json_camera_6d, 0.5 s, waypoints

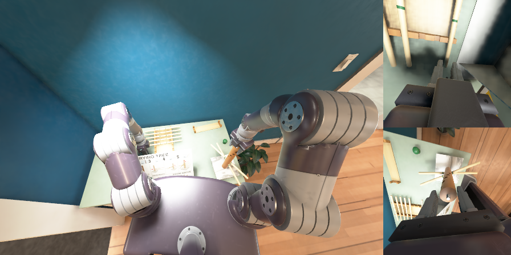R 230 107 667, 0 56 83, 52 71 -48, 47. L -324 189 914, 5 74 67, 18 65 -74, 23. Base. Camera 933, 0 -57 -82
{"right": {"position": [0.230, 0.107, 0.667], "rotation": [0.857, -0.429, 0.287, 0.516, 0.709, -0.481], "gripper": 0.047}, "left": {"position": [-0.324, 0.189, 0.914], "rotation": [0.983, -0.152, 0.101, 0.177, 0.653, -0.737], "gripper": 0.023}, "base": [0.000, 0.000, 0.000]}

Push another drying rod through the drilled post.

{"right": {"position": [0.232, 0.107, 0.666], "rotation": [0.856, -0.429, 0.288, 0.516, 0.709, -0.481], "gripper": 0.047}, "left": {"position": [-0.322, 0.226, 0.949], "rotation": [0.983, -0.149, 0.105, 0.177, 0.655, -0.734], "gripper": 0.023}, "base": [0.000, 0.000, 0.000]}
